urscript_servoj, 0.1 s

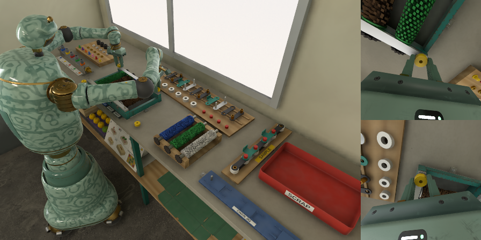R joints 98 35 -86 83 125 -112 -33, 574 -203 83, 0 0 -100, -88 -47 0, 30. L joints 102 34 -92 82 -123 107 32, 577 197 82, 1 0 -100, -31 95 0, 31. Torso joints 267. Base. Camera -142 -1180 888, 51 56 -66, 73 -68 -2
servoj([1.7165, 0.6106, -1.5071, 1.4484, 2.1732, -1.9626, -0.5778]) # right
rq_move(185) # right
servoj([1.7797, 0.5946, -1.6099, 1.4376, -2.1509, 1.8710, 0.5623]) # left
rq_move(184) # left
set_torso([0.267])
set_base([0.000, 0.000, 0.0000])

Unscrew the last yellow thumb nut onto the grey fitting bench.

servoj([1.6530, 0.6057, -1.4109, 1.4463, 2.1612, -2.0405, -1.0573]) # right
rq_move(206) # right
servoj([1.7262, 0.5936, -1.5259, 1.4357, -2.2306, 1.9431, 1.0462]) # left
rq_move(203) # left
set_base([0.000, 0.000, 0.0001])
